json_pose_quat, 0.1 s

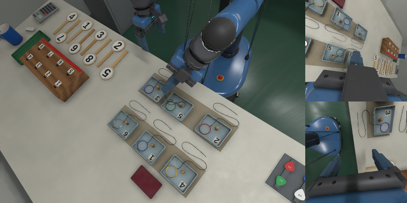R 451 65 134, 3 5 -100, 97 24 4, 94. L 559 282 166, 64 -26 -72, 25 -82 52, 0. Camera 686 550 699, -11 -44 -89, -77 61 -20
{"right": {"position": [0.451, 0.065, 0.134], "rotation": [0.004, -0.617, -0.786, -0.031], "gripper": 0.094}, "left": {"position": [0.559, 0.282, 0.166], "rotation": [0.214, 0.904, 0.211, 0.306], "gripper": 0.000}}

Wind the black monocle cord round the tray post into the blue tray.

{"left": {"position": [0.575, 0.285, 0.195], "rotation": [0.235, 0.889, 0.228, 0.321]}}
